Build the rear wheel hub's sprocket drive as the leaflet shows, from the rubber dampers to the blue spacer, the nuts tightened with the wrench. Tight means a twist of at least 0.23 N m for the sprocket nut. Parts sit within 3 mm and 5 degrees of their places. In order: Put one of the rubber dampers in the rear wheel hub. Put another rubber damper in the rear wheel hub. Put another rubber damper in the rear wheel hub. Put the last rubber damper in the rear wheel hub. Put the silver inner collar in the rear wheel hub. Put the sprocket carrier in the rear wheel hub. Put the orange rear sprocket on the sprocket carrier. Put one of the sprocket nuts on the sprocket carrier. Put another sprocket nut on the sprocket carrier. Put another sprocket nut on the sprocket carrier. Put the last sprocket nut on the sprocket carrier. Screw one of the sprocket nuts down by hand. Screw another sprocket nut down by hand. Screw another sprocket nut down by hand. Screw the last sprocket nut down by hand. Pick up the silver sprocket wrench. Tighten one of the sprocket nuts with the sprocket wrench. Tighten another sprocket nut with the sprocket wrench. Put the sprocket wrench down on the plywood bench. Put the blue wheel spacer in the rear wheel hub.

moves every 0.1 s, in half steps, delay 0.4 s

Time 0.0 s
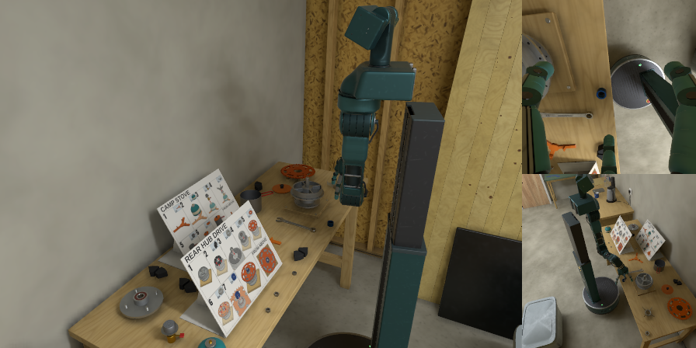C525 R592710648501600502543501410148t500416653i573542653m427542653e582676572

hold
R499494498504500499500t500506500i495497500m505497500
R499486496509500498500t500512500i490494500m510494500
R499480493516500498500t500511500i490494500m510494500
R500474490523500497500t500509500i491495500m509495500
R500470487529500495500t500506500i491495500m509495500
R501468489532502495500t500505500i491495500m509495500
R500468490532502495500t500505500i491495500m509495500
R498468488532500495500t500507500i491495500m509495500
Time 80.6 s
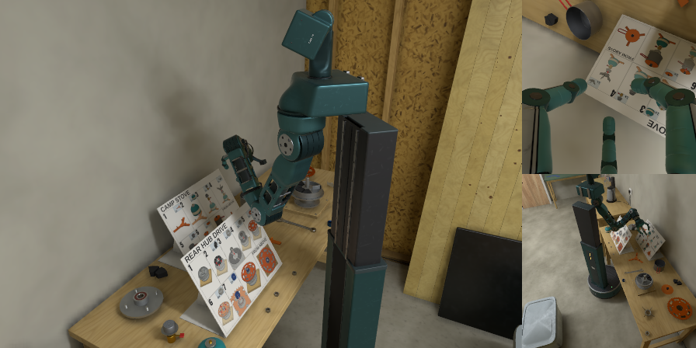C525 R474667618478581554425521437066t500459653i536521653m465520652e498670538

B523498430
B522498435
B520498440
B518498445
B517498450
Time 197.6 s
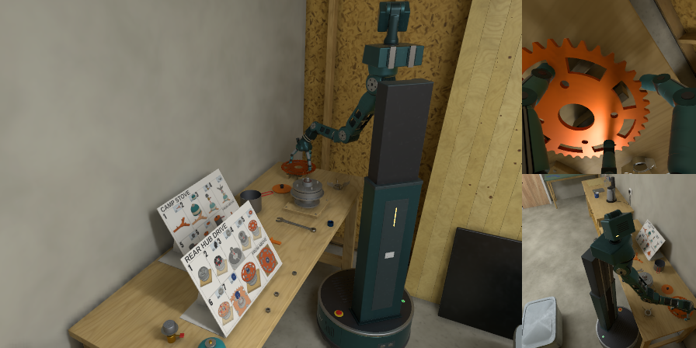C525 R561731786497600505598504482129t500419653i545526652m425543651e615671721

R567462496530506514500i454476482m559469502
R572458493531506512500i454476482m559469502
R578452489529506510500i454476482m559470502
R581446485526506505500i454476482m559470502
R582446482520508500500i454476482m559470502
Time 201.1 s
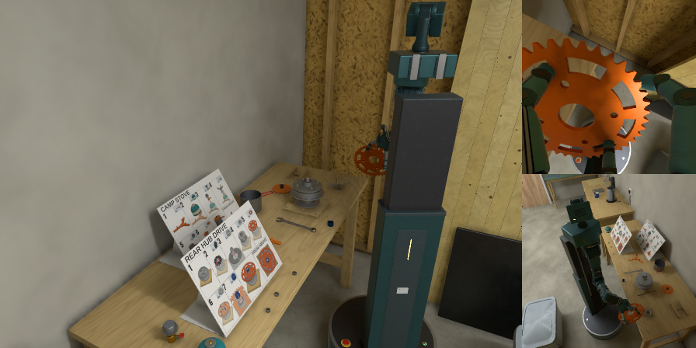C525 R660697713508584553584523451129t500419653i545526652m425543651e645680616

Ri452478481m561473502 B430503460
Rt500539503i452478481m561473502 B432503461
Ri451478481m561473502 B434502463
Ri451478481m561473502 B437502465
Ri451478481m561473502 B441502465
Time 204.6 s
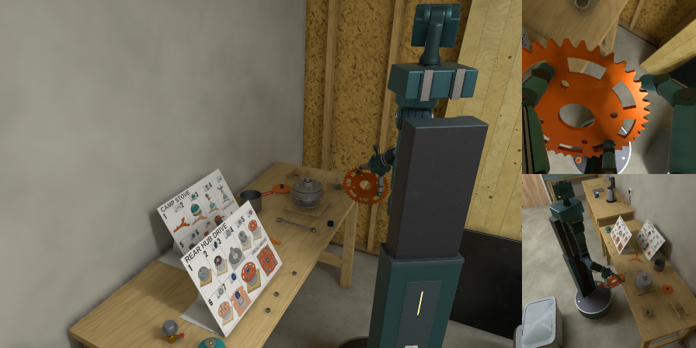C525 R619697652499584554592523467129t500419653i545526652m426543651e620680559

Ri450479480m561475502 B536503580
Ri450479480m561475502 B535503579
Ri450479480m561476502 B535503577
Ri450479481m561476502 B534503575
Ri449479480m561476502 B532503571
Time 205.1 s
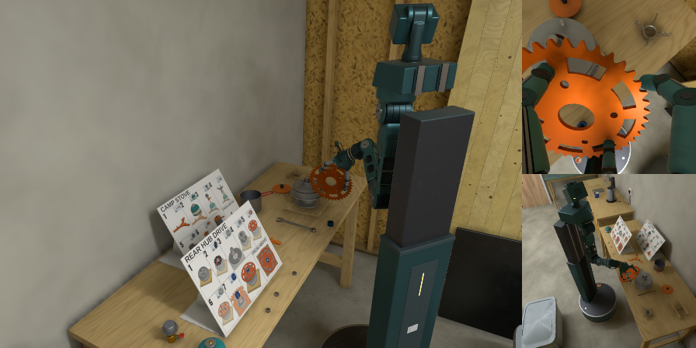C525 R578697665482584551597522497130t500419653i545526652m426543651e608680577

Ri449479480m561476502 B530503567
Ri449479480m561476502 B529502562
Rt500535504i450479481m561476502 B527502557
Ri450479481m561476502 B524502553
Ri449479480m561476502 B522502547
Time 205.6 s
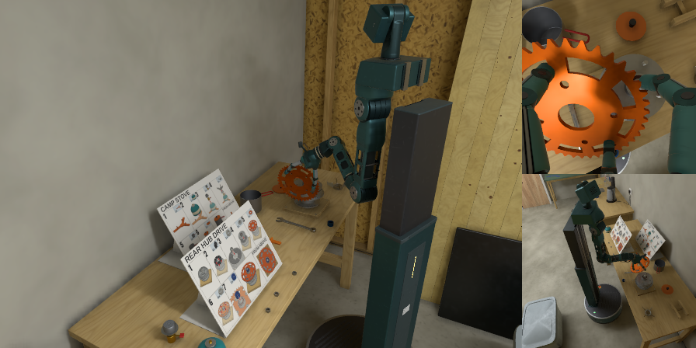C525 R537697664468584543594522526129t500419653i545526652m426543651e593680589

Ri449479480m561476502 B520502542
Ri449479480m561476502 B517501536
Ri450479481m562476502 B514501530
Ri449479481m562476502 B512501525
Ri449479480m562476502 B509501520
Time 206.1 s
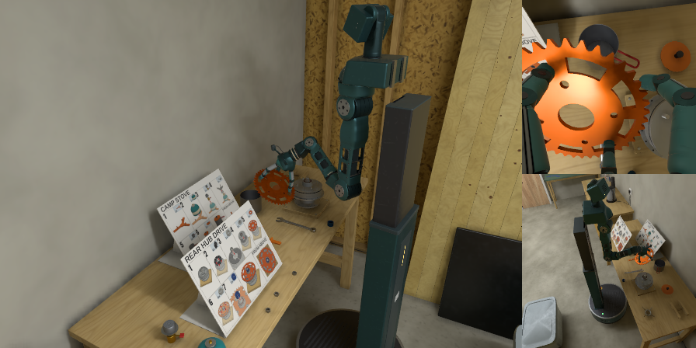C525 R509697656459584535586522546130t500419653i545526652m426543651e580680595

R503498499i449479480m562476502 B506501513
R504498501i449479481m562476502 B503501507
R504496501i449480481m562476502
Rt500534504i449479481m562477502
Ri449479480m562477502
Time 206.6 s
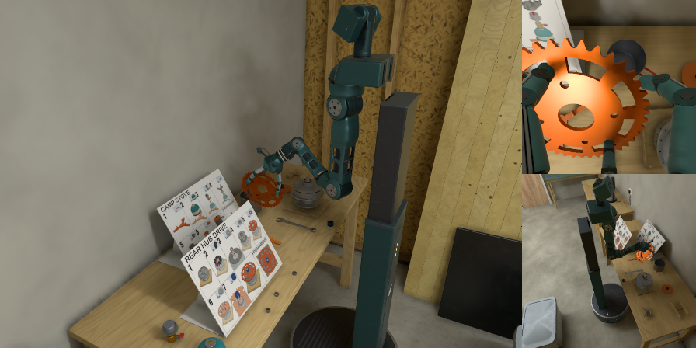C525 R496697650456584531581522554130t500419653i545526652m426543651e574680596

Ri449479480m562477502
Ri449480481m562477502
Ri449480481m562477502
Ri449480481m562477502
Ri449480480m562477502
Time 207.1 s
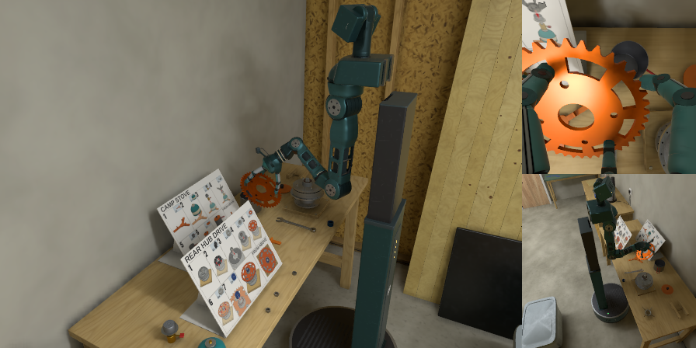C525 R496696650456584531581523555130t500419653i545526652m426543651e573680596

Ri449480480m562477502
Ri449480480m562477501 B500500500
R509498509498504499500i449480481m562477502
R520500524497510498500i449480481m562477502
R535496540497516498500i449480481m562477502
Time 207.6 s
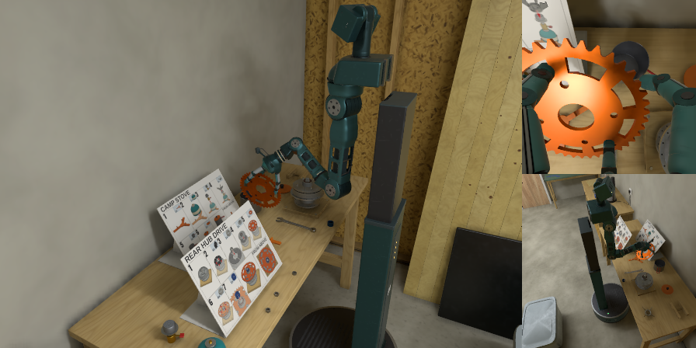C525 R495696650456584530580523555130t500419653i545526652m426543651e573680596

R553490553500524503500t500533504i449480481m562477502
R569484558505528506500i449480481m562477502
R580480553507530508500i449480481m562477502
R587480551505532506500i449480481m562477502
R590486546502532501500i449480481m562478502
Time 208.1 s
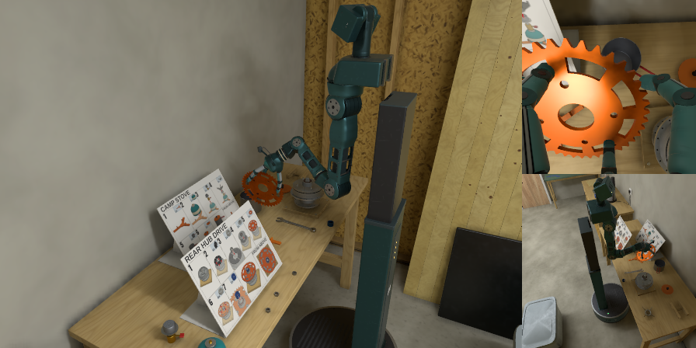C525 R501696657459585534585522547129t500419653i545526652m426543651e573680596

R589492545495532496500i449480481m562478502
R585498542489532492500i449480480m562478501
R579500540483530490500i449480480m562478501
R573502539478528489500i449480481m562478502
R565504533475526490500i449480481m562478501
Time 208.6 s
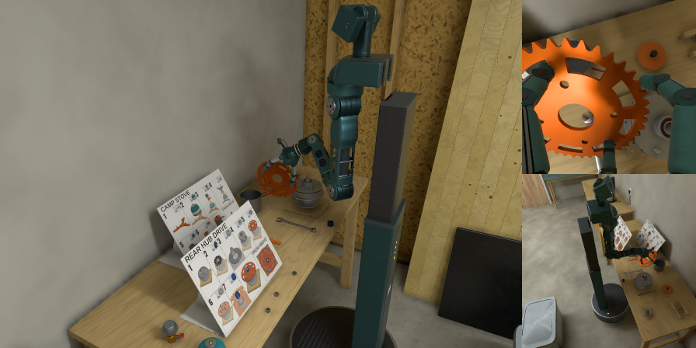C525 R524692671468582548594525522130t500419652i545526652m426543651e575680592

R558504530473524490500i449480481m562478501
R553504529470522490500i449480481m562478502
R552506528469520492500i449480481m562478502
R550512526470518493500t500532504i449480481m562478501
R547518524469518495500i449481481m562478501
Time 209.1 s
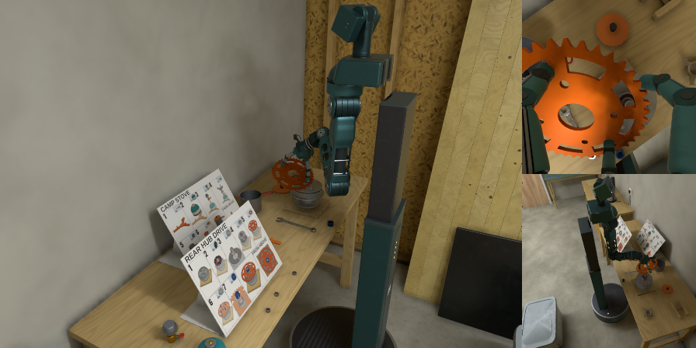C525 R545694681487592538598517493129t500419652i545526652m426543651e573680605

R545532520471516496500i449481481m562478501
R539548518474514496500i449481481m562478501
R526550512482510497500i449481481m562478501
R514540505491506499500i449481481m562479501
R503526500i449481481m562479501
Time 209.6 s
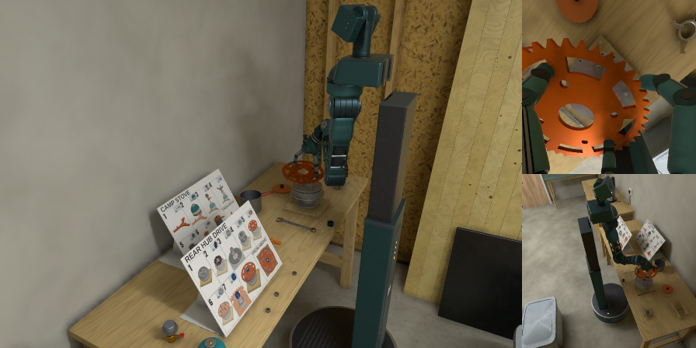C525 R559698688498599511596505472130t500419652i545526652m426543651e575676622

Ri449481481m562479501
Ri449481481m562479501
Ri449481481m562479501
Ri449481481m562479501
R500500500500498503500i449481481m562479501
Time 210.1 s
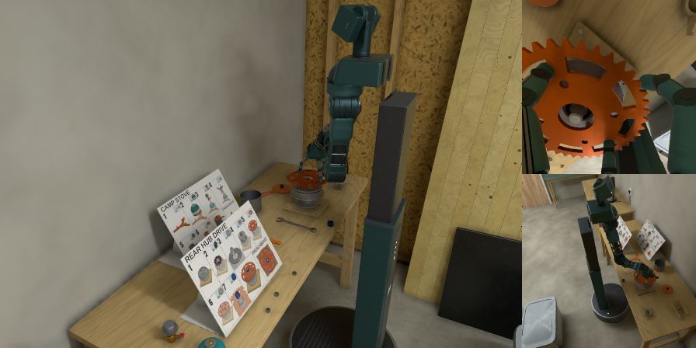C525 R564710690501600499594499465129t500419652i545526652m426543651e575676623

R500500500499498504500i449481481m562479501
R501502498i449481481m562479501
R500506500i449481481m562479501
R498508499t500531504i449481481m562479501
R498508499i449481481m562479501
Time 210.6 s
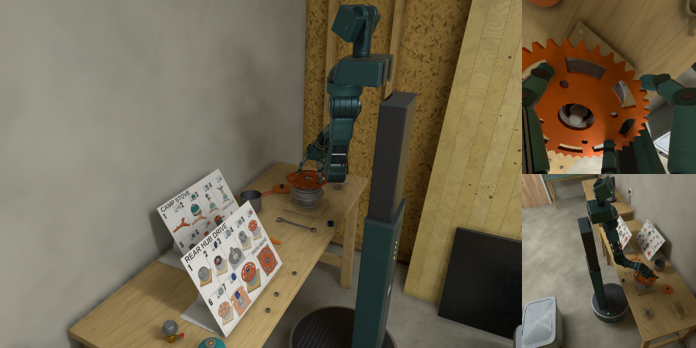C525 R564710690500600500594500466129t500419652i545526652m426543651e576676623

R500508500i449481481m562479501
R500508500i449481481m562479501
R501506498i449481481m562479501
R501506498i449481481m562479501
R500508500i449481481m562480501
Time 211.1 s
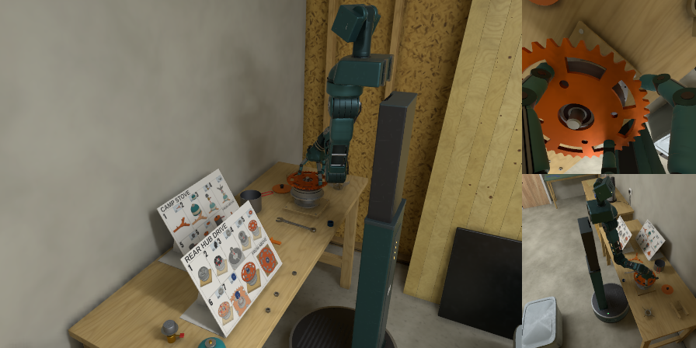C525 R563712690499600500594500466130t500419652i545526652m426543651e576676622

R498508499i449481481m562480501
R498508499i449481481m562480501
R500508500i449481482m562480502
R501504498i449481482m562480502
R501500498i449481481m562480501
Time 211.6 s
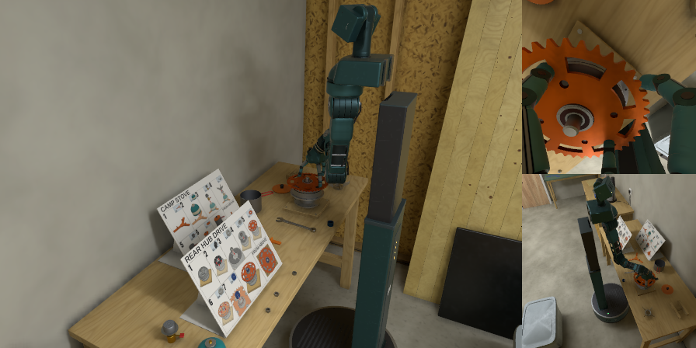C525 R563715690499600500594500466130t500419652i545526652m426543651e575676621

Ri448481480m562480501
Ri448481481m562480502
Rt501529505i450479482m560478502
R501502498500500500500t500514503i475490496m527489506
Rt500499500i500500501m500500501
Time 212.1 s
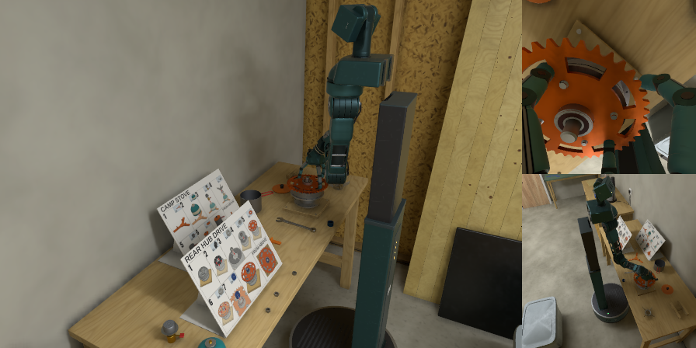C525 R563717690499600500594501466130t500418652i545526652m426543651e575677621

R498500499i501500500m499500500
R498500499t500499500i501501500m499500500
Rt500498500i501501499m500500499
Rt500497500i502501500m498501499
Rt500494499i512507500m494504495
Rt500490495i521512500m489507491
Rt500487493i523513499m491505492
Rt500487492i518510497m489506492
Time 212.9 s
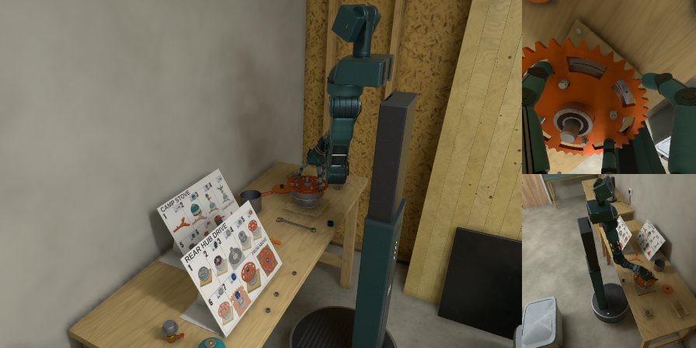C525 R563717690499600500594501466137t500415652i548528653m423544650e576677621

Rt500488492m488507491
Rt500488492m485508490
Rm484509490
Rt500489495m483510489
Rt500490496m481511488
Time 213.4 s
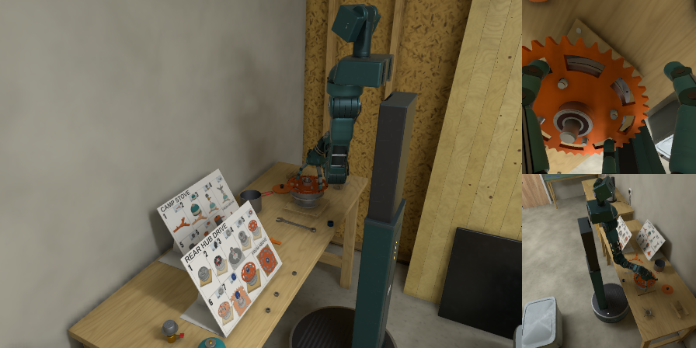C525 R563717690499600500594501466148t500412649i575543651m423545647e575677621

Rt500497501m488507495
R500498500500500500500t500499502m498501502
Rt500500501i495497502m498501499
Rt500512504i481489506m513493505
R500500497t500522506i470482507m525486507
Rt500496499i506504497m500500502
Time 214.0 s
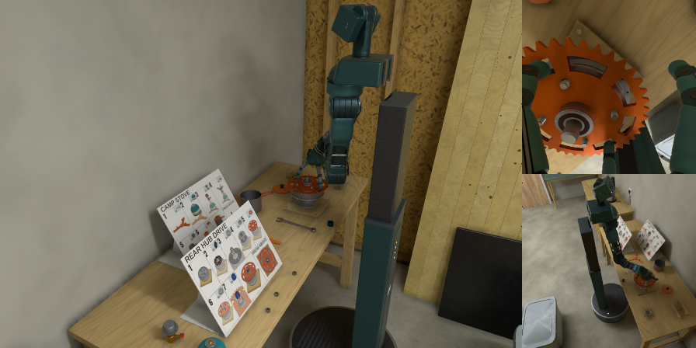C525 R563716690499600500594501466148t500414651i576544651m421546648e575677620

Rt500492497
Rt500491497
Rt500496498
hold
hold
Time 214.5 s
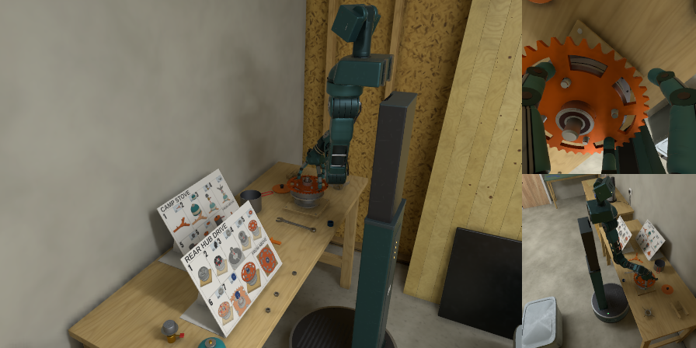C525 R563716690499600500594501466148t500414651i568539654m424544650e575677620

hold
R499494502t500499500
R500490500
R500488500
R500488500t500501500
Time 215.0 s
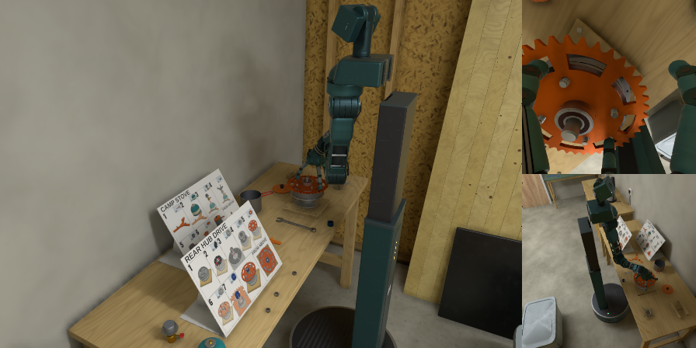C525 R563716690499600500594501466148t500411650i576544650m423544651e575677620

R500486500
R498482499
R497478500
R496476499502498501500
R497484500
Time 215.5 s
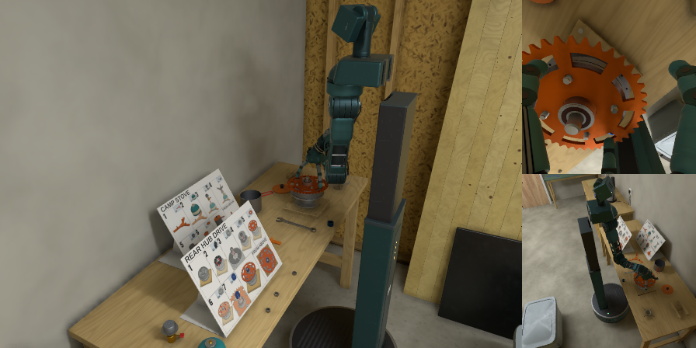C525 R563713690499600500594501466148t500412650i576544650m423544651e575676621

hold
R500500500
hold
hold
Rt500500501i500500501m501500500
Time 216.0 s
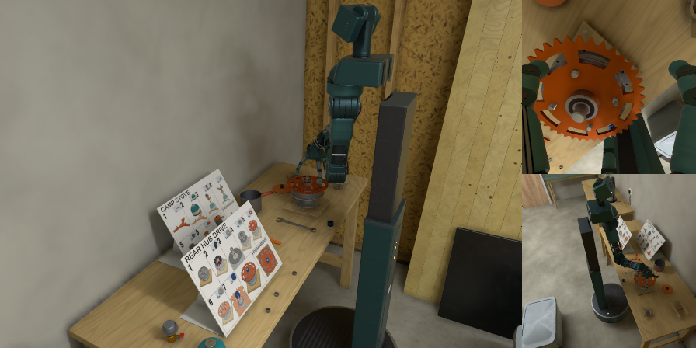C525 R563709690499600501594501467148t500412650i577544650m423544651e575676622

Rt500502501i499499501m502499501
Rt500503502i497498502m503498502
Rt500504502
Rm502499501
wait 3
R488492499504498501500t500503500i497498501m503498500
R477484498509494501500t500508500i492495500m508496500
R462482495514490501500t500511500i489494500m510494500
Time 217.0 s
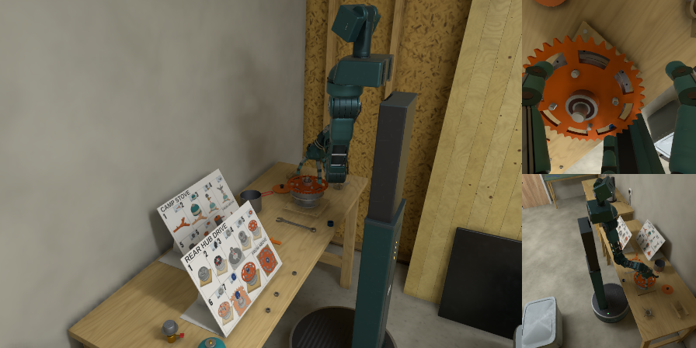C525 R563709690499600501594501467148t500416653i574543652m427542652e575676622

R448484490518486503500t500510500i490494500m510494500
R439488485521482505500t500508500i490494500m510494500
R434488482524482508500t500505500i490494500m510494500
R432490478524482508500t500505500i490494500m510494500
R430494474523480509500t500506500i490494500m510494500
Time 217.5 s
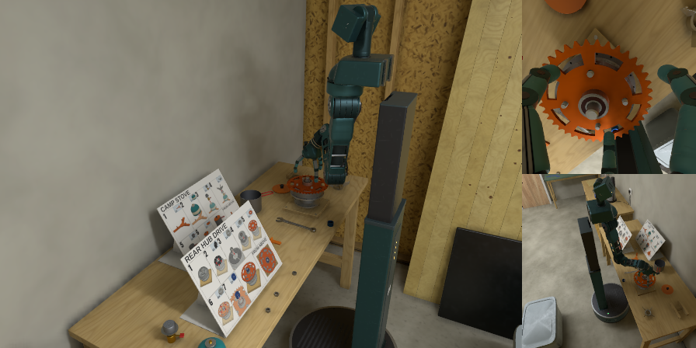C525 R554705689497599511596506474129t500427653i563536652m437536653e573677618

R431496469522478511500t500507500i490494500m510494500
R433500463521478513500t500508500i490494500m510494500
R432504458519478511500t500509500i490494499m510494499
R431508452516476512500t500509500i490494494m510494494
R433512446515476513500t500509500i490494490m510494489
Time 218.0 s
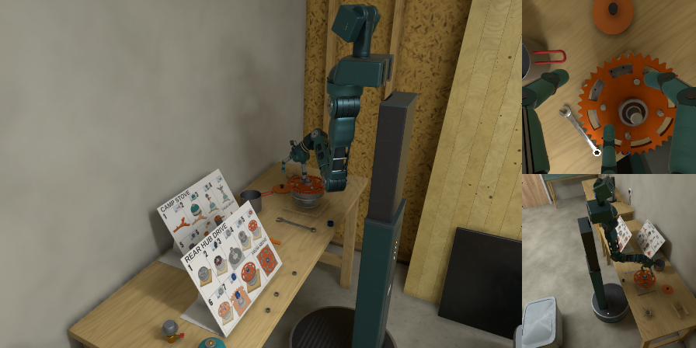C525 R535703683486594531599516495099t500437653i548528653m452527653e572680606

R436516441513474512500t500508500i489494486m511494486
R439520438510474510500t500511495i490494490m510494490
R441524438507474510500t500512490i491495494m509495494
R445528436504474508500t500512488i492495498m508495498
R445530436502474504500t500512488
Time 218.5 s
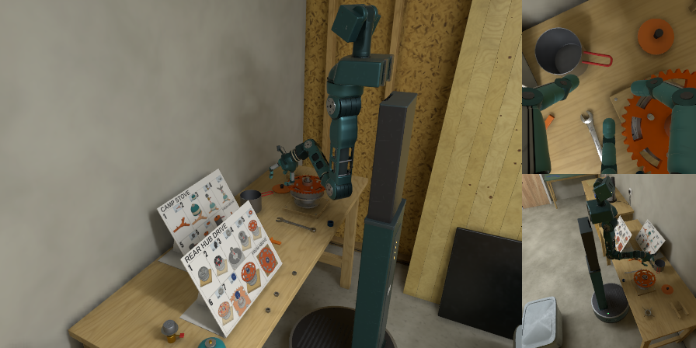C525 R516705669469586540595525520064t500451653i531518643m469518642e575680592

R444530434500474503500t500510493
R445530436499474502500t500508496
R444532437497472498500t500506499
R443530439495472496500t500505500
R441528438493474492500t500500499i493496496m506496496
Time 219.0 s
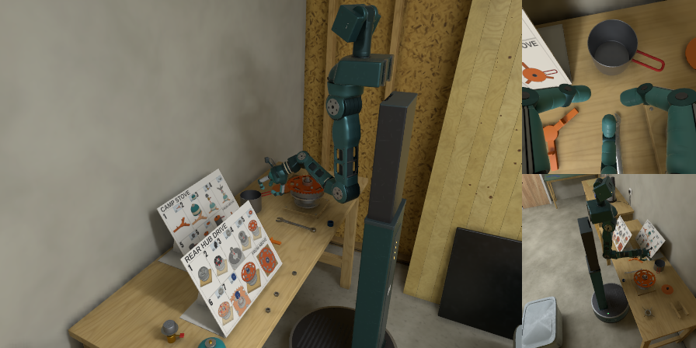C525 R500713651455583534585529543034t500470637i520512637m480512637e580679587

R441528438493476490500t500502500i500500499m499500500
R444526434493476485500t500501500i501501501
R446524431492476484500i503502502m497502502
R447522430493476482500
R450520429493476480500
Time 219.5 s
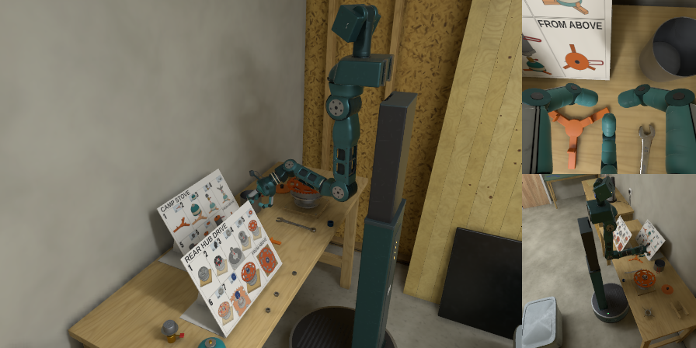C525 R484721634453586519574526562025t500475636i516509635m483510635e577680594

R456520428494478478500
R459518428494480478500
R463518426495480476500
R465520422496480475500
R470522422498480476500
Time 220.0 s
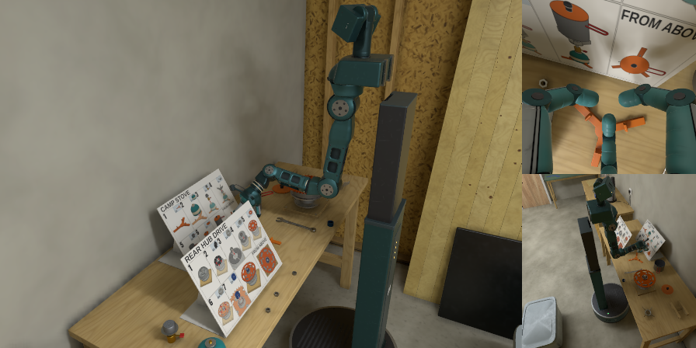C525 R471728614468594506563517576029t500477637i519511636m480511637e562679600

R474526424499482477500
R478530432500484480500
R484532444500488483500
R491530464498492489500
R497524483499496494500
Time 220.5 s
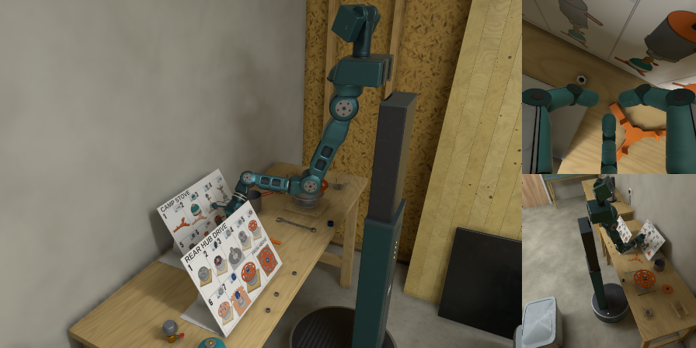C525 R462734592490600500551505586029t500477636i519511636m480511637e543674600

R499514494
hold
hold
hold
hold
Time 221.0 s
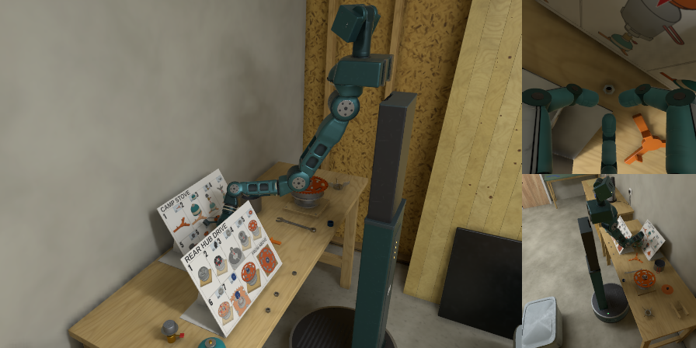C525 R460742583500600500545500589029t500477636i519511636m480511637e533670597

R500512500
R500526500
R500536500
R500538500
R500532500
R500524500
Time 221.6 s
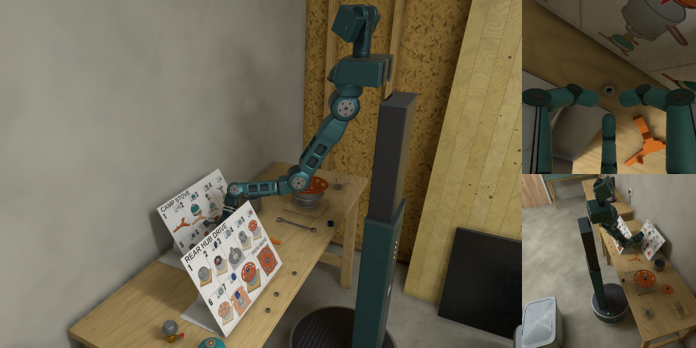C525 R460743583500600499545501589029t500477636i519511636m480511637e532670598

R500514500
hold
hold
Rt500503500i498499500m502499500
Rt500506500i496498500m504498500
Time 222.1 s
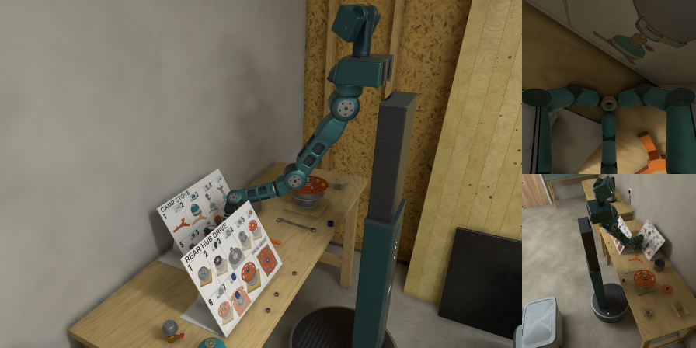C525 R460752583500600499545501589029t500477636i519511636m480511636e529667598

hold
Rt500504500i496498500m504498500
Rt500503500i496498500m504498500
Rt500503500i496498500m504498500
Rt500504500i496498500m504498500
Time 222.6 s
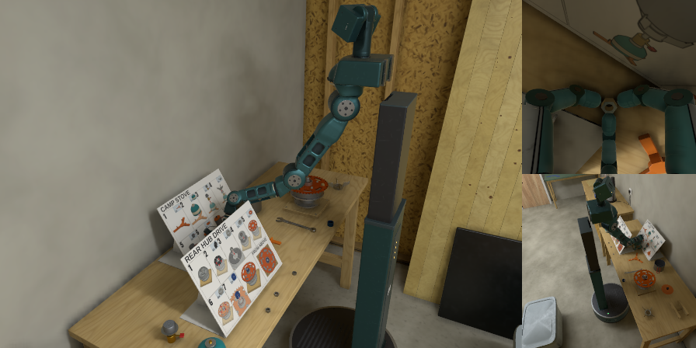C525 R460752583500600499545501589021t500482636i516509636m483510636e529668598

Rt500500499i499499499m501499499
Rt500501498i497498497m503498497
Rt500503496i494497495m506497495
Rt500504497
hold
hold
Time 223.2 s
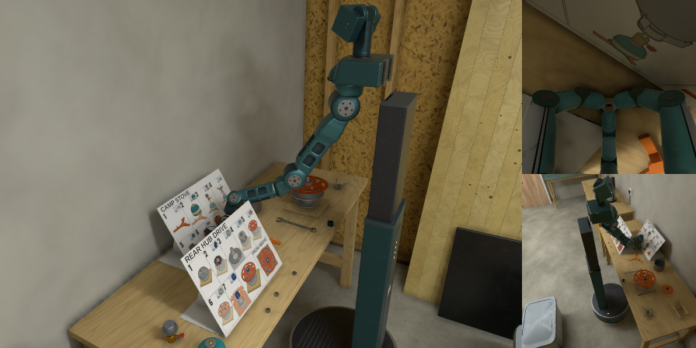C525 R460752583500600499545501589014t500485636i513508636m487508636e529668598

R500492500
R500484500
R500480500
R500478503
R499464514500502503500
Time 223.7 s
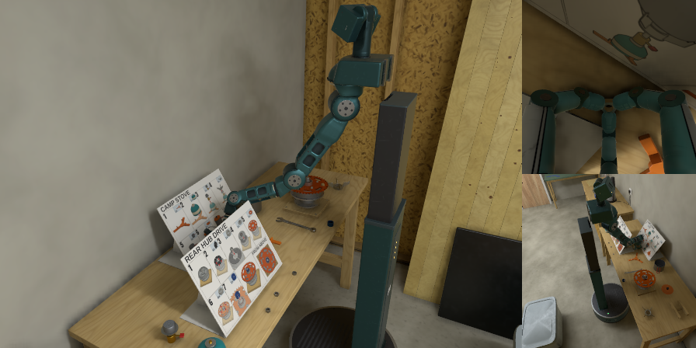C525 R460751583500600499545501589013t500485635i513507635m487507635e529668598

R500452530500508510500
R507454552499516519500
R510462574500522524500
R516472583498524526500
R518480585500526527500
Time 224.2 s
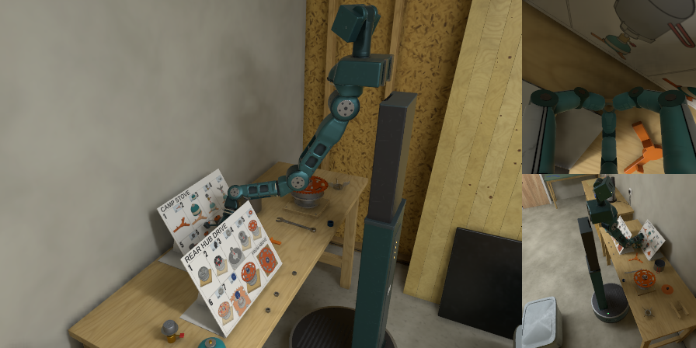C525 R460743587496600499547502588013t500485635i513507635m487507635e535671599

R521486587503526527500
R526488586504526525500
R535486585504528525500
R541484587505530524500
R546480586505530521500
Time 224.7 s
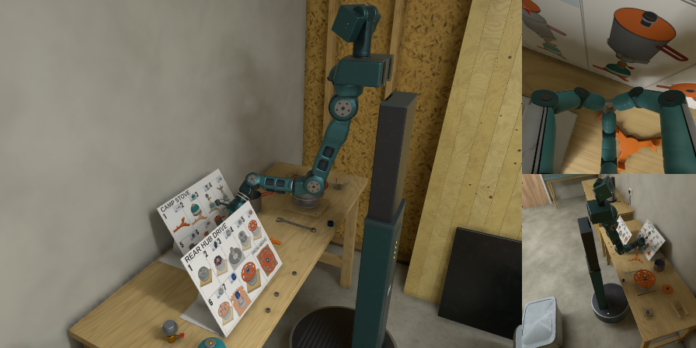C525 R464735609472596503564517575013t500485635i513507635m487507635e554678602

R553476583506530519500
R560474581505530516500
R565470577505532514500
R569466572505532511500
R571464569504532508500
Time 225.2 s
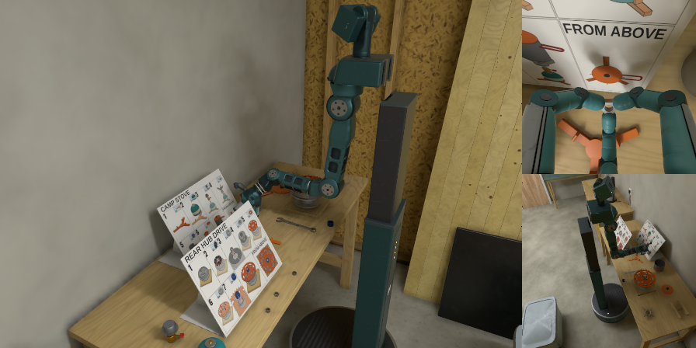C525 R475729633455588516577530556013t500485635i513507635m487507635e570680598

R573462566502534504500
R573462563499534502500
R574460561497534500500
R575458560497534498500
R579460558494534495500
